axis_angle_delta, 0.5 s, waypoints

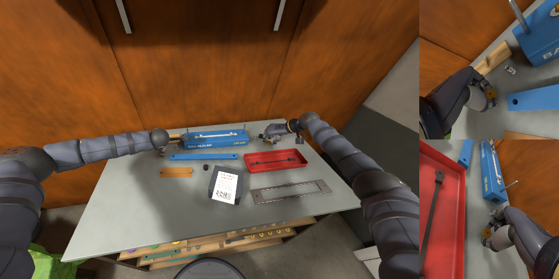R 679 -320 18, 19 -3 -98, 39 92 5, 12, tips 15 25 125, 15 63 126, 7 43 74, -10 40 66, -22 39 59. L 603 242 19, -2 20 -98, -94 -34 -5, 13, tips 15 -26 125, 15 -64 126, 6 -44 74, -10 -40 66, -21 -39 60. Base. Head 0 43. Camera 133 0 548, 73 0 -68, 0 -100 0

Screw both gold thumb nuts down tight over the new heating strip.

right position: 0.0 0.0 0.7; gripper: 0.0; thumb: 0.1 1.6 -0.4; index: 0.2 -1.4 -0.4; middle: 0.0 0.0 -0.5; ring: 0.0 0.0 -0.6; little: 0.2 0.0 -0.4
left position: 0.0 0.0 0.7; gripper: 0.0; thumb: 0.1 -1.4 -0.4; index: 0.2 1.3 -0.5; middle: 0.0 0.0 -0.6; ring: 0.0 0.0 -0.6; little: 0.1 0.0 -0.5
base: 0.0 0.0 0.0
head: 0.1 0.0
